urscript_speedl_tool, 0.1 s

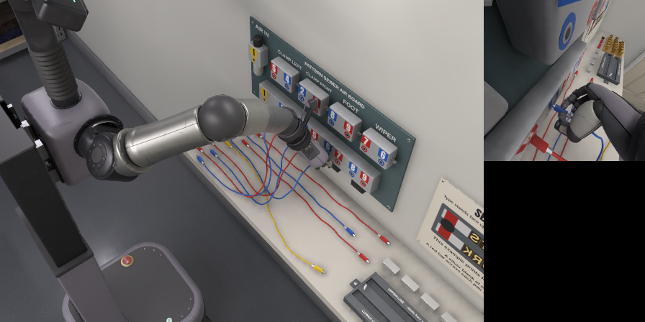R 172 1126 927, 23 83 51, 60 29 -75, 0, tips 12 30 90, 15 47 92, 5 38 52, -8 36 46. Base. Camera 1269, -3 77 63, 100 4 0

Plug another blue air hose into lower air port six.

speedl(in_tool([-0.001, -0.007, 0.002, -0.39, 0.06, -0.29]), a=5)
rq_move(255)
set_thumb([-0.005, 0.002, -0.016])
set_index([0.000, 0.000, 0.000])
set_middle([0.000, 0.000, 0.000])
set_ring([0.000, 0.000, 0.000])
set_base([0.000, 0.000, 0.00])
